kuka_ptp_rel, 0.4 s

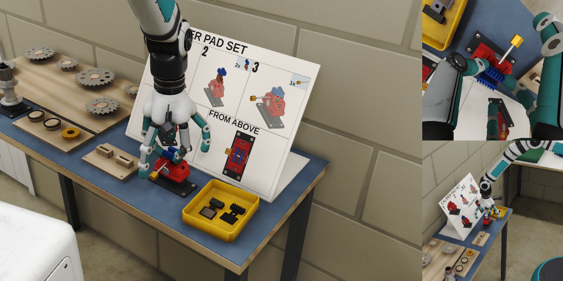R joints -5 63 79 0 40 -54, 665 52 87, -3 -1 -100, 52 86 -2, 62, tips 0 -22 146, 82 -27 147, 12 18 146, -43 60 147, -71 -23 147. Torso joints 860. Base. Camera -46 -294 662, 77 28 -57, 36 -93 3

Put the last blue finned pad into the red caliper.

GRIP(62.6)
SET_thumb({thumb_x 0.0, thumb_y -13.8, thumb_z -2.2})
SET_middle({middle_x 6.0, middle_y 10.7, middle_z 0.6})
SET_ring({ring_x 10.2, ring_y -14.5, ring_z 1.0})
